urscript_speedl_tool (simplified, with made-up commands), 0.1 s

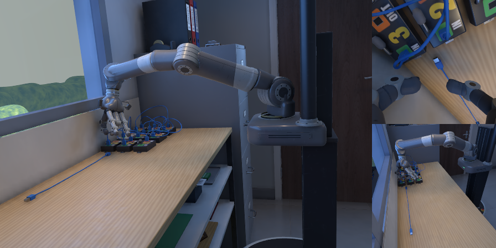R -378 287 1375, -17 96 -22, 66 -6 -75, 38, tips 0 -32 158, 30 122 159, 0 29 160, -30 125 157. Base. Camera 378, -2 19 98, 100 9 0

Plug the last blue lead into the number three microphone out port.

speedl(in_tool([-0.032, 0.039, 0.173, -0.05, 0.04, -0.22]), a=5)
rq_move(191)
set_thumb([0.000, 0.000, 0.000])
set_index([0.000, 0.000, 0.000])
set_middle([0.000, 0.000, 0.000])
set_ring([0.000, 0.000, 0.000])
set_base([0.000, 0.000, 0.00])
